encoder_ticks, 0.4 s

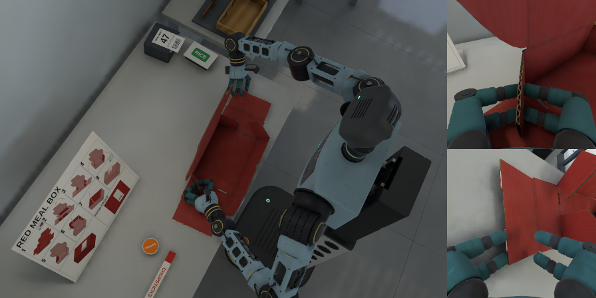R joints 63 21 -93 19 119 -95 -107, 469 -254 21, -48 44 -76, -2 86 51, 34, tips 19 -26 110, 19 25 110, -19 25 110, -19 -25 110. L joints -24 36 -21 106 -30 1 138, 430 164 25, 82 -46 -34, -51 -86 -6, 0, tips 19 8 105, 19 -6 104, -19 -5 103, -19 8 103. Torso joints 741. Base. Camera 229 621 1594, 10 -37 -92, -85 -51 11
2767,2292,991,2268,3401,970,834,34,19,-26,110,19,25,110,-19,25,110,-19,-25,110,1776,2457,1805,3249,1704,2065,3619,0,19,8,105,19,-6,104,-19,-5,103,-19,8,103,741,0,0,2048

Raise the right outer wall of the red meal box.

2780,2492,1003,2682,3332,1138,822,33,19,-24,109,19,25,110,-19,26,110,-19,-25,109,1826,2535,1737,3271,1766,1994,3671,0,19,2,100,19,4,97,-19,3,97,-19,-2,97,740,0,0,2048
